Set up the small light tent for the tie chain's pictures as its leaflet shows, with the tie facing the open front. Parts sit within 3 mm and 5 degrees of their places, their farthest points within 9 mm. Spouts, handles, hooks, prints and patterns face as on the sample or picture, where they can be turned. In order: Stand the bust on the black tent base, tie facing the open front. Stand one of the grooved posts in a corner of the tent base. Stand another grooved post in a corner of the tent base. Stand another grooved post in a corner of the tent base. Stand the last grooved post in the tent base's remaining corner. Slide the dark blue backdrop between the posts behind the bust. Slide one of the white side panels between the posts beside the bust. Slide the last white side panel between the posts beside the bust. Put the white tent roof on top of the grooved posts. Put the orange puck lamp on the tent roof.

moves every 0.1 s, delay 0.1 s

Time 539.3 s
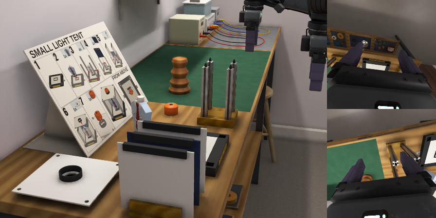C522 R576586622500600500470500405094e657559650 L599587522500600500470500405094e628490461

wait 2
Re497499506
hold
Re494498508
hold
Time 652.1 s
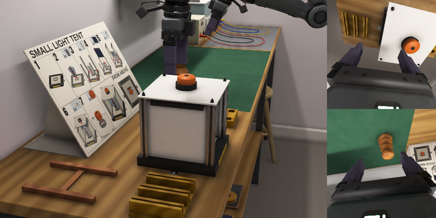C522 R546585688464593510470499404094e649565679 L507575520500600500530500595094e557486471

done
